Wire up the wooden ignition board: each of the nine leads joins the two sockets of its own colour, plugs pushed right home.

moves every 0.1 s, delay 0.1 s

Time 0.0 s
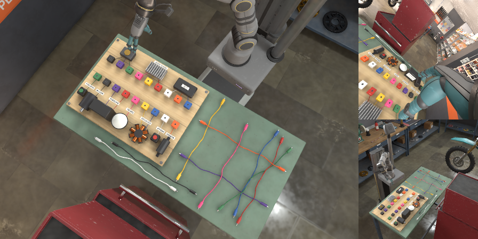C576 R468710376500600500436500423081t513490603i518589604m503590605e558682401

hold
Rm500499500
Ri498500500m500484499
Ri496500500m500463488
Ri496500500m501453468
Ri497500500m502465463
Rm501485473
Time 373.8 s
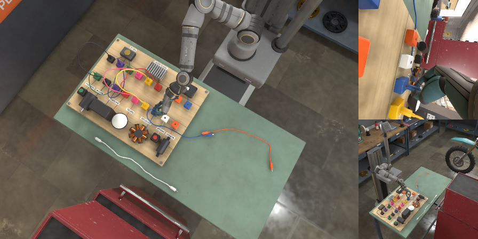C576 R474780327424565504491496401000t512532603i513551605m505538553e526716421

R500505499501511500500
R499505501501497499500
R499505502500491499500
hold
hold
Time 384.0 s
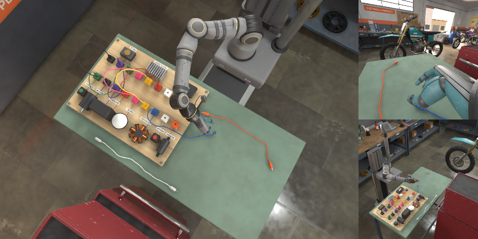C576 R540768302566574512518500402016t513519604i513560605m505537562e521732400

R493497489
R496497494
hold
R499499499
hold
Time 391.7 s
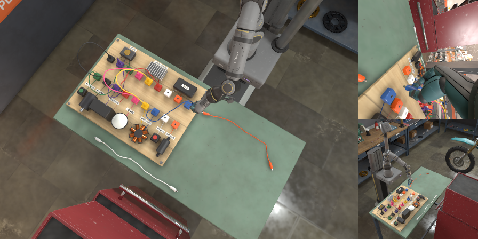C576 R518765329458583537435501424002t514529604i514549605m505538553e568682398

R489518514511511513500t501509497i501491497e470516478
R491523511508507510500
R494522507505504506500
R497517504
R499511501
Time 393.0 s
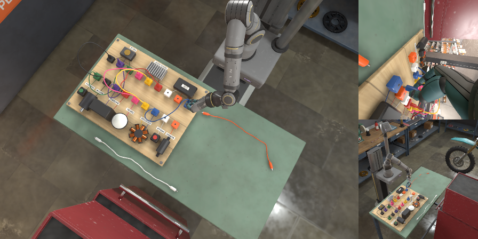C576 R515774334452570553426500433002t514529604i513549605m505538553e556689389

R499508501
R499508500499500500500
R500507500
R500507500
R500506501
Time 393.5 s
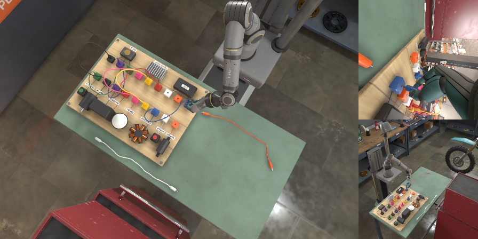C576 R514777335452570552426499433002t514529604i513549605m505538553e555690388

R500505501500499500500
R500504501500493500500
R501505502500485500500t501510497i502489496
R501505503500479500500t501512496i502487495
R502505504500475500500t502514495i503485494
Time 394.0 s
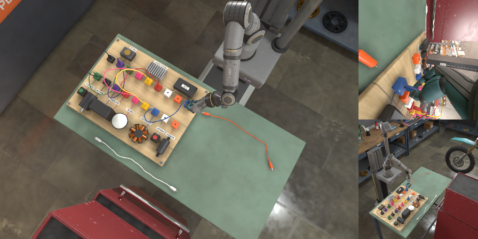C576 R515779335448570549430498429002t513529604i513549605m505538553e555690389

R501505504500474499500t503516494i503484493
R501504504500474499500t503518493i503482492
R501504504500475499500t503519493i503480491
R501505505501479499500t504518493
R501505504501492499500i499479490
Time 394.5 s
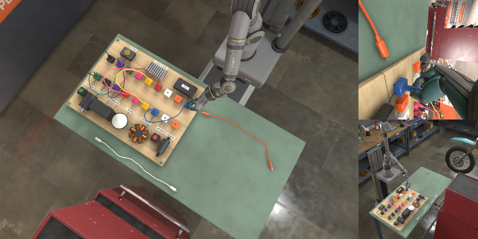C576 R515779335435570528458497409001t513530604i518549606m505538553e562684396

R500505502501506499500i501480491
R499505500500518499500e482510488
R498505498500523499500
R498505498501525499500
R498505498501526499500t506519493
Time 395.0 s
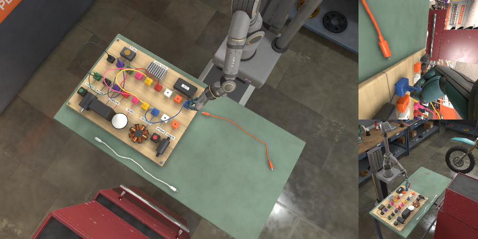C576 R515780335436570531454497412001t512530604i513549605m505538553e560685395

R498505499501526499500
R498505500501524499500
R499505501501511499500
R500505502501497500500
R500504503501491500500
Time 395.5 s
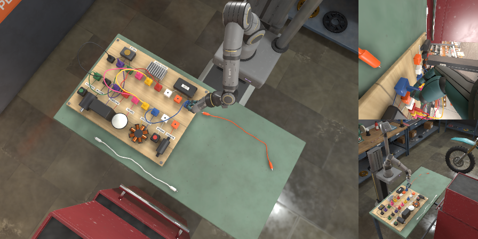C576 R515780335449571550429498430001t512530604i513549605m505538553e554691387

hold
R500503502500496499500
hold
hold
hold
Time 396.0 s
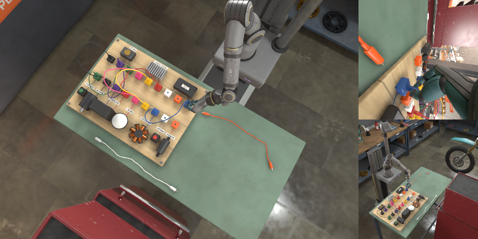C576 R515780335445570545435498424001t513530604i513549605m505538553e556689389

hold
R499504502500493500500t506526487i506473486
R500505502500485500500t506528486i506471484
R500506503500478500500t506529485
R500506504501475499500
R500506504501474499500
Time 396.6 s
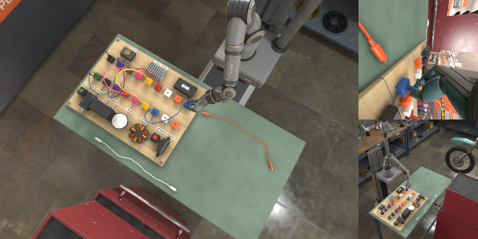C576 R515781335440570538444497417000t514530604i513549605m505538553e558687392

R500505504501476499500i507470483
R500504503501482499500
R500502502t505521490i505477489
R499500501t501507498i501491497
R499499500t499499501i500499500
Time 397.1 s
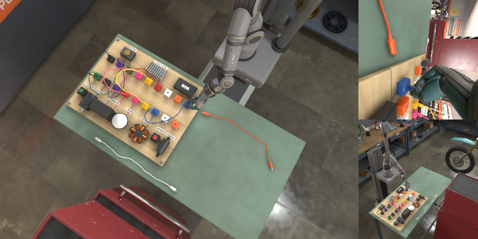C576 R515781335431570520470498405000t514532604i513550606m505538553e563684397

R499499500t499498500i500500499
R499499500t499498500i500501499
Rt499498499i500501499
Rt499494500i500504500m500500501
Rt499492500i500506500m500501503
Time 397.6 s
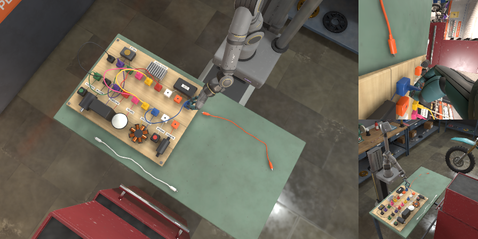C576 R515780335432570520471499404004t514528604i513553605m505538553e564683398

Rt499494501i500504500m500500504
Rm500499507
R500499500t500497500i500502500
R503496499m500500502
R507492498t500498500m500500502
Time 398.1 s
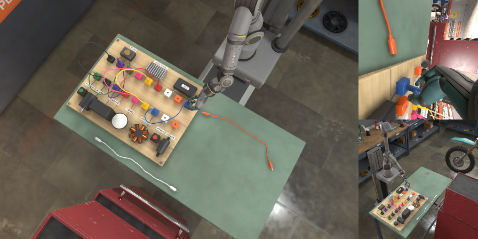C576 R515780335432570520471499404014t513521605i513558605m505537560e564683398

R511487497
R514483496
R517480495m500500501
R519479495
R515483496
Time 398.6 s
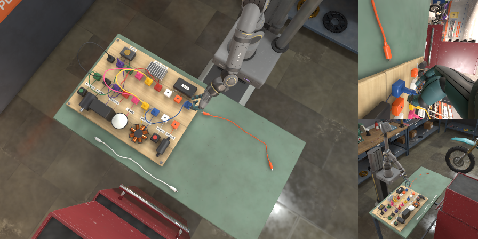C576 R519775334432570520471499404017t512519604i513560605m505537562e572681399

R510488497
hold
hold
hold
hold
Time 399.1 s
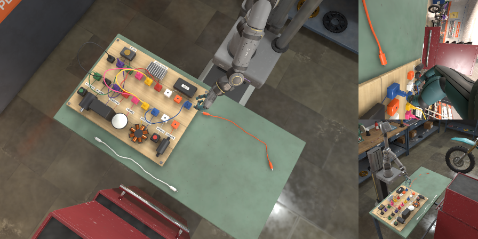C576 R523771333432570520471499404017t512519604i513560605m505537562e579680401

hold
R501496500
R502491499
R505483499
R506475498500500499500
R508466495499501495500
R508459490497502490500
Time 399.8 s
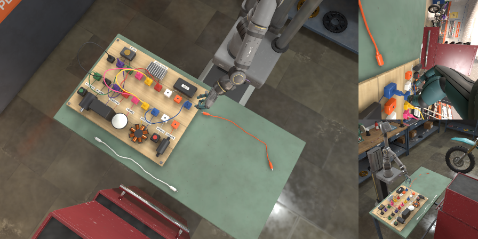C576 R525766333432570520471499404017t512519604i513560605m505537562e585679403

R506455481495503485500
R503457472493503480500
R497465463492504478500
R493474458492504476500
R488484454492504476500
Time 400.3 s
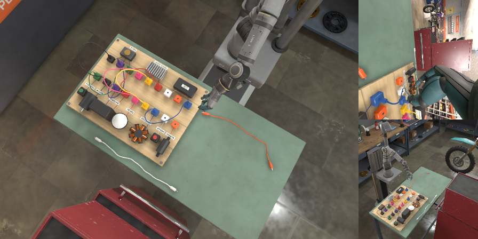C576 R527751325447583517467498406017t512519604i513560605m505537562e590679407

R485491452492504477500
R483496451492504477500
R482498451491504477500
R482499451491504477500
R482499452490504478500
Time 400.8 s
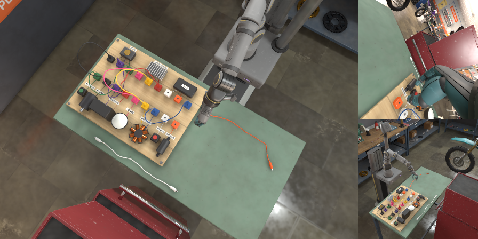C576 R522747306477597509461500408017t512519604i513560605m505537562e572682397

R482500452490505478500
R482500451490505478500
R482500451489505478500
R482500451489504478500
R482502452488504479500
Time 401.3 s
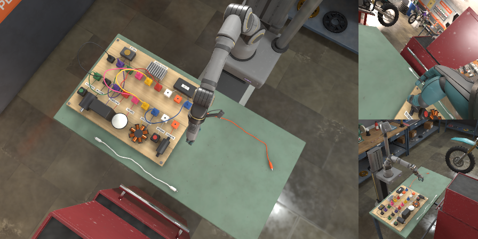C576 R516747287507600497455500411017t512519604i513560605m505537562e554693384

R483504455489504480500
R487504468492504485500
hold
R497500494497501497500
hold
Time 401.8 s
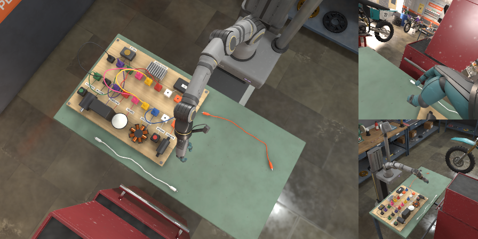C576 R511748271531594483451501413017t512519604i513560605m505537562e544709372

hold
R499499500
B504500500
B516500500
B533500500
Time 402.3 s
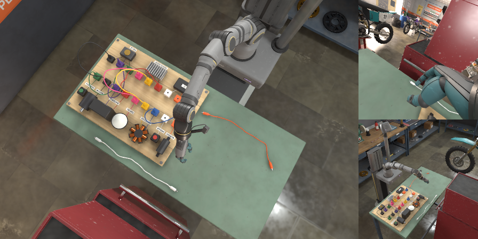C576 R511748270531593482450499413017t512519604i513560605m505537562e544709372

B546501500
B550501500
B545500500
B532500500
B515500500
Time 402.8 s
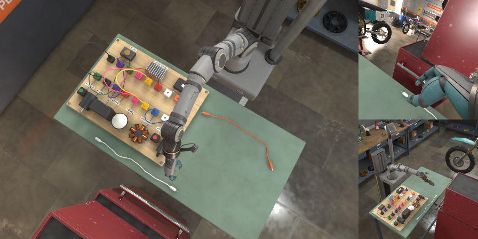C576 R499748252531593482450500413017t512519604i513560605m505537562e532709354

hold
hold
hold
hold
hold
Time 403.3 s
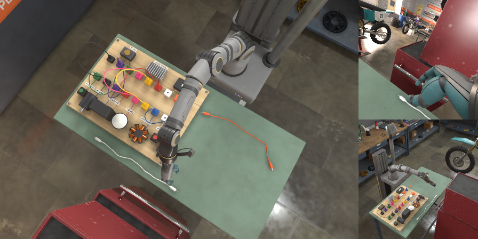C576 R497748250531593482450500413017t512519604i513560605m505537562e530709351

hold
R496505488497501494500
R492512475494502489500
R489524469491503484500
R490535471490504481500e504574464
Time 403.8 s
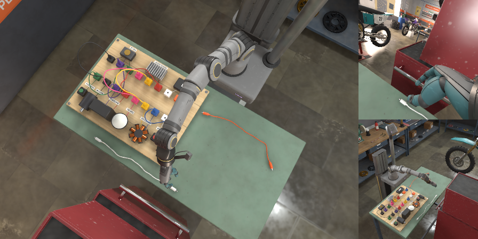C576 R496749245537590478450500414017t512519604i513560605m505537562e530714348

R491541481489504481500e498558481
R492544490489505481500e488533500
R494537497491504485500e483512513
R497527500493503488500
R498516501495502493500
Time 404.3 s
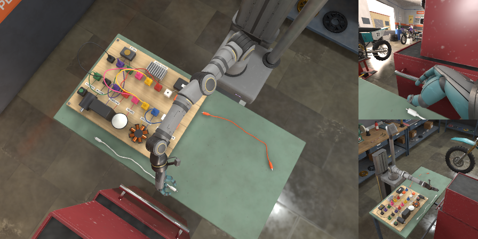C576 R494764238555575464446500416017t512519604i513560605m505537562e527733341

R499510501
hold
hold
hold
hold
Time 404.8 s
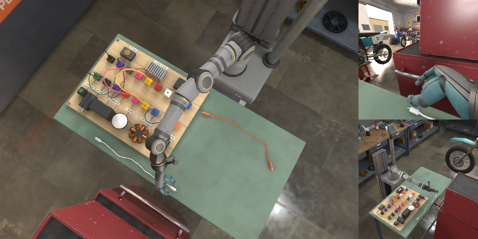C576 R494768238558572461444500417017t512519604i513560605m505537562e524734344

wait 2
R499498500
R496488502
R494477504
R491467506
R492468507e517515482
R495478505e517517483
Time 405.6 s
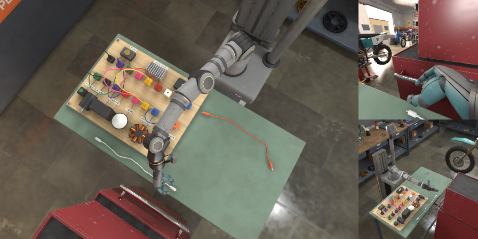C576 R492761239558572461444500417017t512519604i513560605m505537562e525734343

Re512513488
hold
hold
R500499501
hold
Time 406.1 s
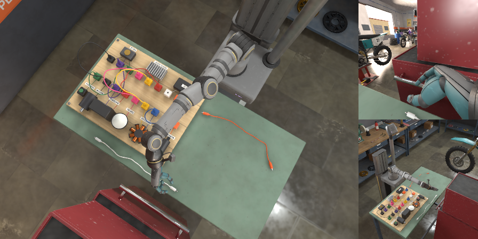C576 R491757240558572461444500417017t512519604i513560605m505537562e529738339

hold
hold
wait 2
B500497500
B500487500
B501471501
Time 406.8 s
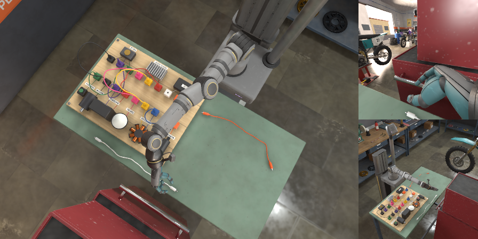C576 R491757241558572461444500417017t512519604i513560605m505537562e529738338

B502456501
B502449501
B501452501
B501463501
B501480501
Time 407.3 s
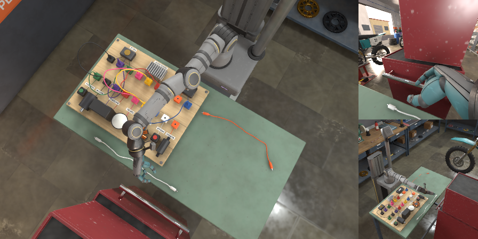C576 R472757252558571461445500417017t512519604i513560605m505537562e512738349

R502500499
hold
hold
hold
hold
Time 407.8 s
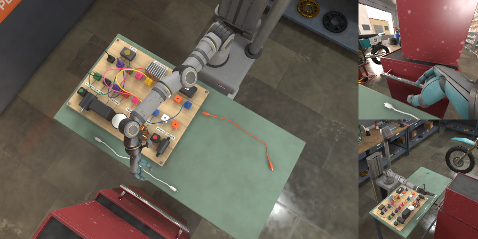C576 R470757253558572461445500417017t512519604i513560605m505537562e508738351

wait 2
R502498499
R509493494499498500500
R522486487498497501500e501483501
R536479480497495501500e502474504
R547476478497495501500e503465505
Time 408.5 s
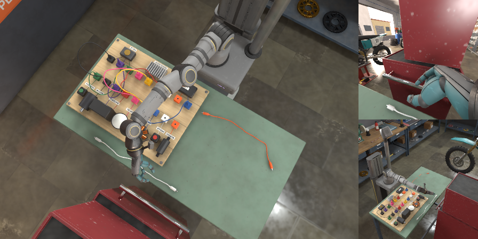C576 R474755251559571462446499416017t512519604i513560605m505537562e508736351

R552478480498496500500e505458508
R549484487500498499500e507455511
R541491494501501498500e509456512
R530497501502504498500e509460513
R519501505502505498500e508468512
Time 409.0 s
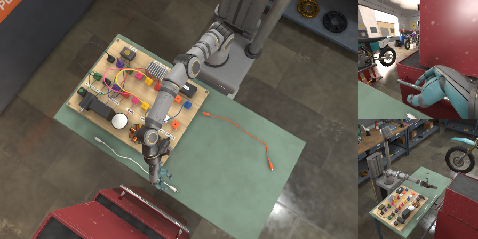C576 R492748244560571463450497414017t512519604i513560605m505537562e510721354

R510502506502505499500
hold
hold
hold
hold
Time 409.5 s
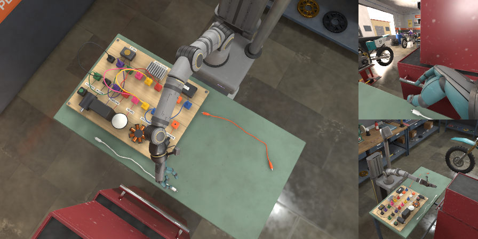C576 R496748245559571461445500416017t512519604i513560605m505537562e513712358

R498517494
R496534488
R494546484
R494545484
R495537487
R496528490
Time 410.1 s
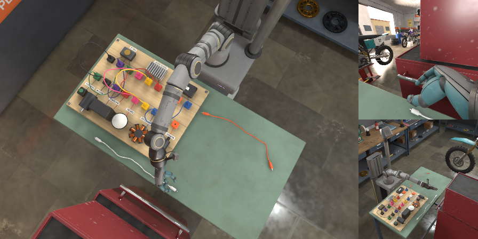C576 R495760241559571462445500416017t512519604i513560605m505537562e512721353

R497518494
R499510496
R499505498
hold
hold
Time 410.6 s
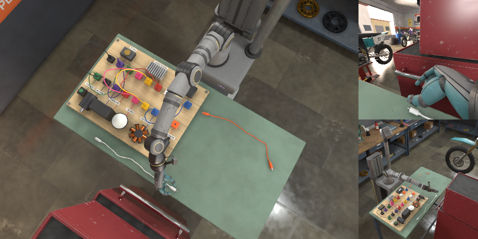C576 R494768238559571461445500416017t512519604i513560605m505537562e512729350

hold
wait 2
R500512501
R500527501
R500542501
R500550501
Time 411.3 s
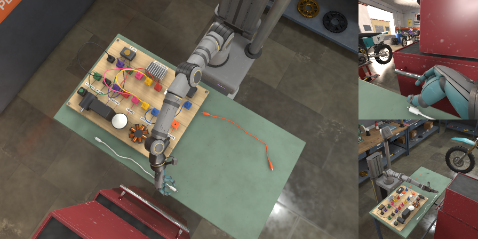C576 R494771238559571461445500416017t512519604i513560605m505537562e512731350

R499547501
R499541501
R499529501
R500520500500499500500
R500511500
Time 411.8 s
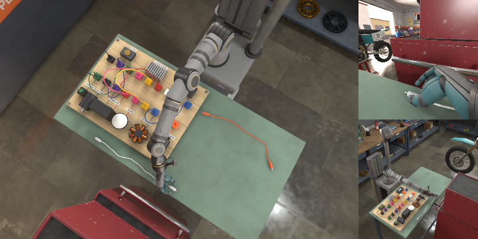C576 R494788238559571462445500416017t512519604i513560605m505537562e511740349

R500508500
hold
hold
hold
hold
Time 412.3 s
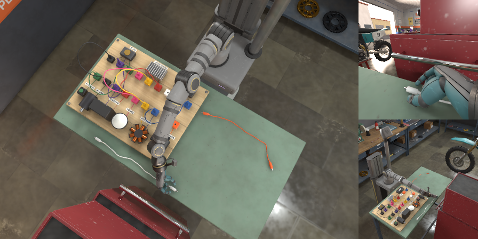C576 R494792238559571462446500416017t512519604i513560605m505537562e512744348

hold
R500502501
R500504501t500503500i500498500
R500505501t500505500i500495500
Rt500505500
Rt500505500i500495500
Rt499505500i500495500
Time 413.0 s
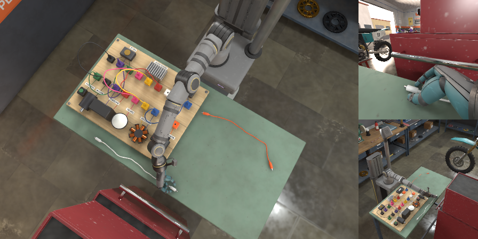C576 R494793238559571462446500416012t514522605i513556605m505537562e512744348

Rt499505500i500495500
Rt499505500i500494500
Rt499506500i501494500
Rt499506500i501493500
Rt499504498i500495498
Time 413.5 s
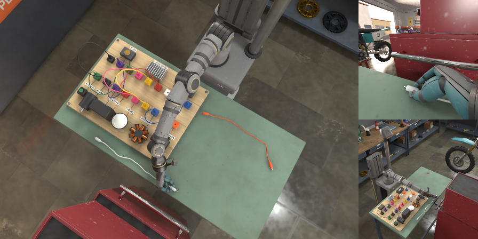C576 R493792238559571462446500416003t514528605i514551606m505537562e512744348

Rt500511496i502488495m500500499
Rt501519492i503481491m500500497
Rt501521491i503480491
Rm500500497
Ri502480491m500500497
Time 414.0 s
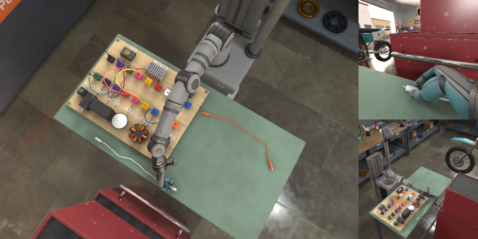C576 R494793238559571462446500416001t515530604i516549606m505537559e512744348

hold
hold
Rm500500498
R500499501
R500495501
R500487501m500500498
